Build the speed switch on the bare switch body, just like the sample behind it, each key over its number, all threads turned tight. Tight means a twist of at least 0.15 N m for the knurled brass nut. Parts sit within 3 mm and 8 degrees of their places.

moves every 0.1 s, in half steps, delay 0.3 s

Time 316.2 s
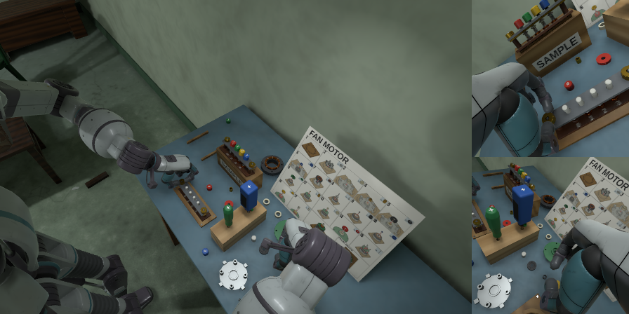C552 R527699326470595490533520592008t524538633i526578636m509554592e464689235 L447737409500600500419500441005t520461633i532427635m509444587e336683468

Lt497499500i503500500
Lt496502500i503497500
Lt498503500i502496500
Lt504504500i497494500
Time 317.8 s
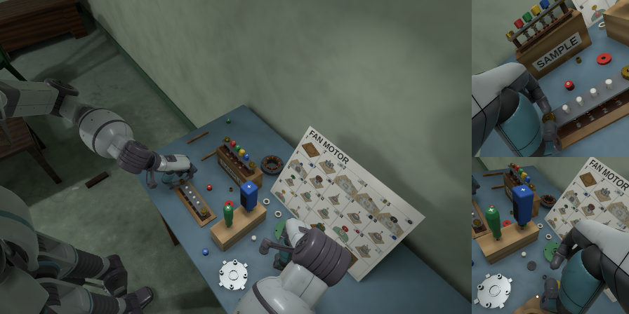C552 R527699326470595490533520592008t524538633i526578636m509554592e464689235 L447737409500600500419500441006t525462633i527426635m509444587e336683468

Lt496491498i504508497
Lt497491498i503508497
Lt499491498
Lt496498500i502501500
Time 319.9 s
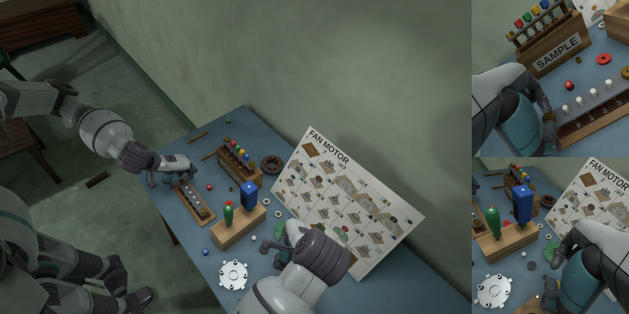C552 R527699326470595490533520592008t524538633i526578636m509554592e464689235 L447737409500600500419500442007t524462633i528426635m509444587e336683468

Lt497490498i501508497
Lt497496499i503502499
Lt497500500i503499500
Lt496502499i503496500
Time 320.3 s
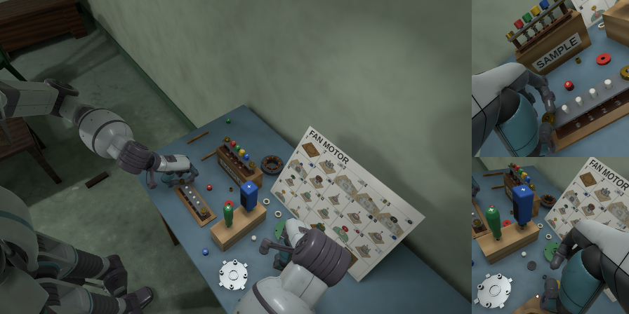C552 R527699325470595490533520592008t524538633i526578636m509554592e464689235 L447737409500600500419500442003t516460633i535429636m509444587e336683468

Lt499503500i501495500
Lt505504500i495494500
Lt512505500i490494500
Lt514504500i487496500
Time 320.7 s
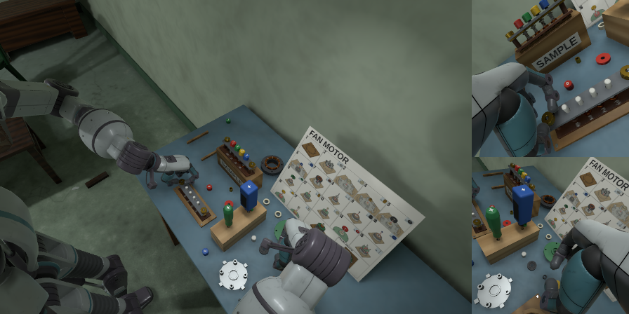C552 R527699326470595490533520592008t524538633i526578636m509554592e464689235 L447737409500600500419500441003t510459633i540428635m509444587e336683468

Lt510501499i491499499
Lt505498499i496504499
Lt502494499i500507499
Lt501492499i501508499
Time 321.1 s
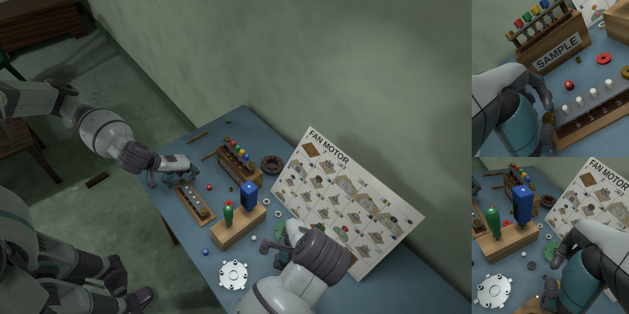C552 R527699326470595490533520592008t524538633i526578636m509554592e464689235 L447737409500600500419500441011t521464633i531422635m509444587e336683468

Lt499493499
Lt498494498i501506498
Lt497494498i503506498
Lt496493497i504507497
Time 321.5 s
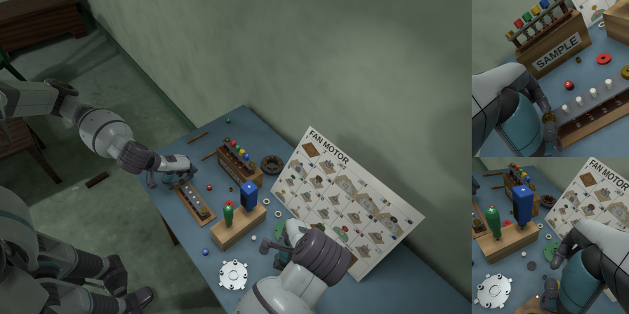C552 R527699326470595490533520592008t524538633i526578636m509554592e464689235 L447737409500600500419500442007t526462633i527425635m509444587e336683468

Lt495492498i505508497
Lt495491498i504508497
Lt496490498i504508497
Lt498490498i503508498
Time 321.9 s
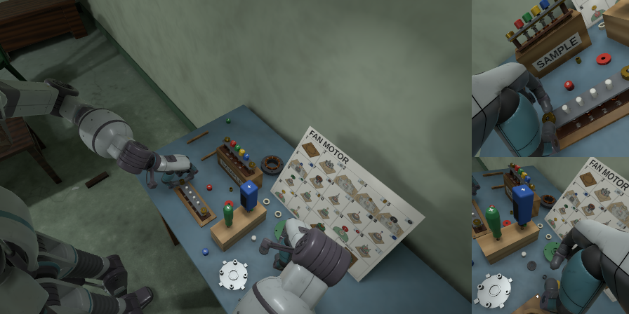C552 R527699326470595490533520592008t524538633i526578636m509554592e464689235 L447737409500600500419500442007t522462633i530426636m509444587e336683468

Lt499491498
Lt497499500i503500500
Lt496502500i503497500
Lt497503500i502496500
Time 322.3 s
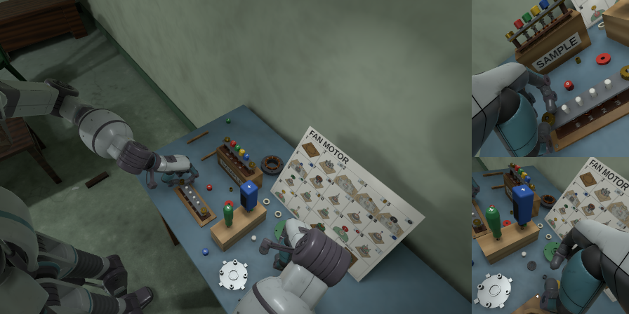C552 R527699325470595490533520592008t524538633i526578636m509554592e464689235 L447737409500600500419500442000t514458633i537430635m509444587e336683468

Lt503504499i498494500
Lt510505499i492494500
Lt514505500i488494500
Lt512503500i489497500
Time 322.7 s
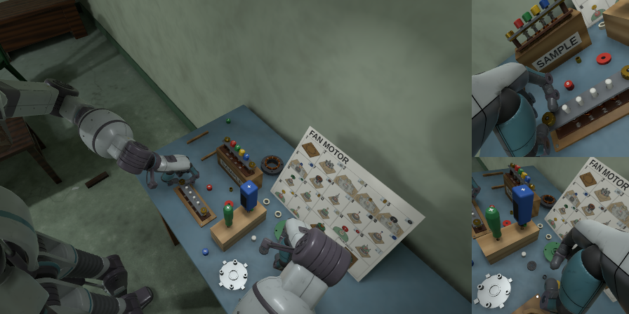C552 R527699326470595490533520592008t524538633i526578636m509554592e464689235 L447737409500600500419500441004t511460633i540427635m509444587e336683468

Lt507499500i494502500
Lt503495499i499506499
Lt501492498i501509498
Lt499493498
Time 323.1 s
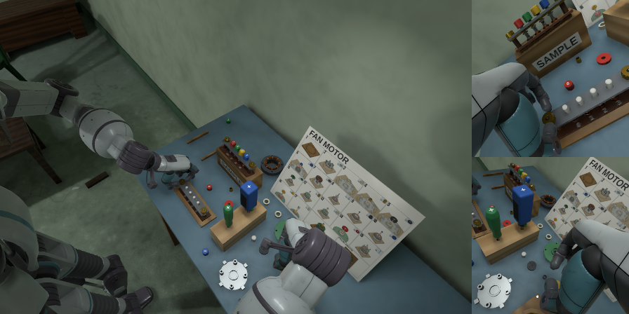C552 R527699326470595490533520592008t524538633i526578636m509554592e464689235 L447737409500600500419500441012t525465633i527422635m509444587e336683468

Li501506498
Lt497494499i502506498
Lt496494498i503507497
Lt495493498i504507497
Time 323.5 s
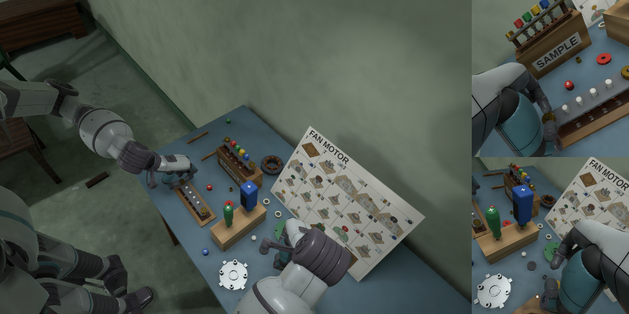C552 R527699326470595490533520592008t524538633i526578636m509554592e464689235 L447737409500600500419500441007t526462633i527426635m509444587e336683468

Lt495492498i505507498
Lt495491498i504508498
Lt497491498i503508498
Lt498491498i501508497
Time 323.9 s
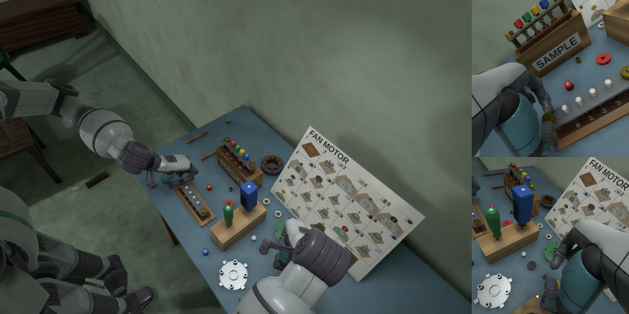C552 R527699326470595490533520592008t524538633i526578636m509554592e464689235 L447737409500600500419500441005t520461633i531427635m509444587e336683468

Lt497497500i503501500
Lt496500500i503498500
Lt496502500i503496500
Lt500504500i500495500
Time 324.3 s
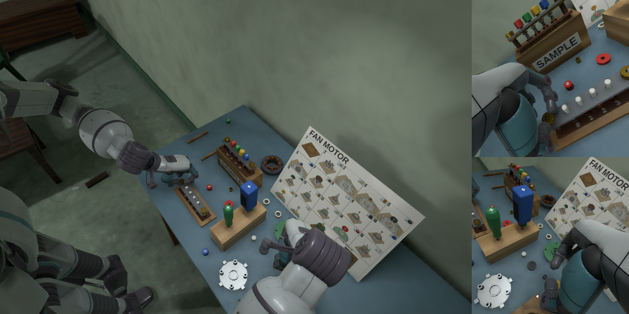C552 R527699325470595490533520592008t524538633i526578636m509554592e464689235 L447737409500600500419500442000t514458633i538431635m509444587e336683468

Lt507505500i494494500
Lt513505500i489494500
Lt514504500i488496500
Lt509501499i492500499
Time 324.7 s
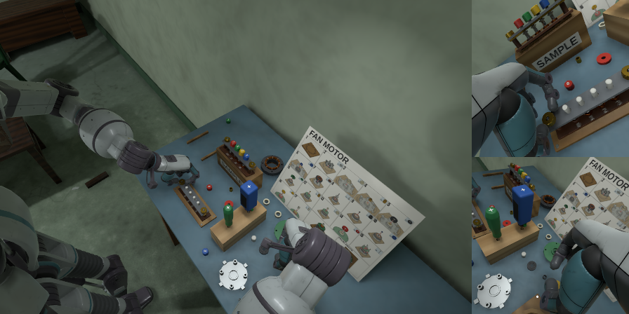C552 R527699326470595490533520592008t524538633i526578636m509554592e464689235 L447737409500600500419500441005t511460633i539427635m509444587e336683468

Lt504497499i497504499
Lt501493498i500508498
Lt499492498i501508498
hold
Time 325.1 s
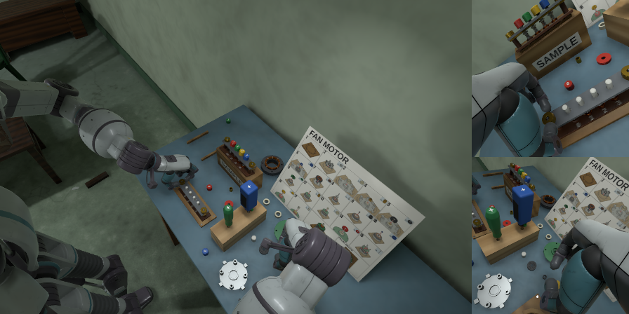C552 R527699326470595490533520592008t524538633i526578636m509554592e464689235 L447737409500600500419500441011t525464633i527422635m509444587e336683468

Lt498494498i502506498
Lt497494498i503506498
Lt496493498i504507498
Lt495493499i504507498
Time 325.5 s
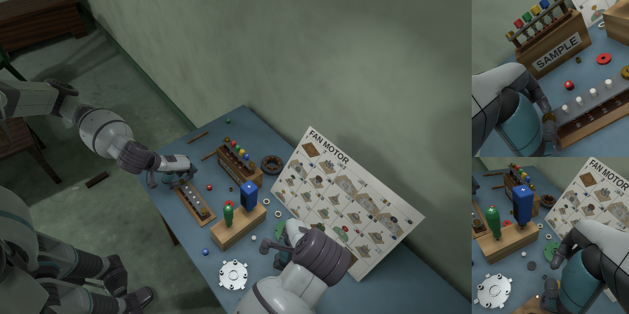C552 R527699326470595490533520592008t524538633i526578636m509554592e464689235 L447737409500600500419500441006t525461633i527426635m509444587e336683468

Lt495492498i504508497
Lt496491498i504508497
Lt497491498i502508497
Lt497496500i503503500
